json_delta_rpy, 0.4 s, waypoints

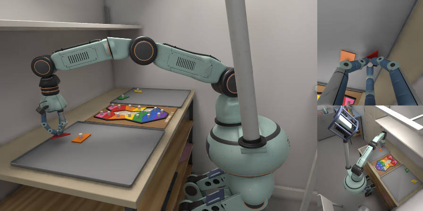R 590 304 55, 0 1 -100, 98 -22 0, 8, tips 0 -11 146, 10 6 146, -11 6 146. Base. Camera -13 917 404, 28 -90 -33, -96 -28 -4

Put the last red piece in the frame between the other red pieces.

{"arm": {"position": {"x": -0.2, "y": -0.1, "z": 17.5}, "grip": 0.00, "thumb": {"thumb_x": 0.0, "thumb_y": 15.4, "thumb_z": -8.7}, "index": {"index_x": -17.8, "index_y": -10.1, "index_z": -12.7}, "middle": {"middle_x": 19.2, "middle_y": -10.6, "middle_z": -12.8}}, "base": {"forward": 0.1, "left": -0.1, "turn_left": 0.0}}
